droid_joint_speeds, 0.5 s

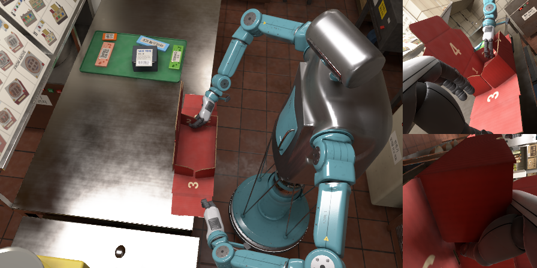R joints 77 41 -120 97 116 10 -87, 482 -101 871, 59 16 -79, -3 98 18, 0, tips 10 43 123, 22 55 126, 4 55 126. L joints 7 82 -33 97 154 -47 -104, 372 340 956, 17 -39 -90, -35 83 -43, 60, tips 15 -9 124, 21 -84 126, 4 -85 125. Torso joints 381. Base. Camera 407 751 2115, 2 -54 -84, -99 -11 4

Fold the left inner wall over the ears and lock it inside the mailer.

[0.00, 0.00, 0.00, 0.00, 0.00, 0.00, 0.00, 1.00, 0.000, 0.000, 0.000, 0.000, 0.000, 0.000, 0.000, 0.000, 0.000, -0.57, -0.63, 0.50, -0.53, -0.03, -0.20, -0.49, 0.38, 0.000, 0.000, 0.000, 0.000, 0.000, 0.000, 0.000, 0.000, 0.000, -0.001, 0.000, 0.000, 0.000]
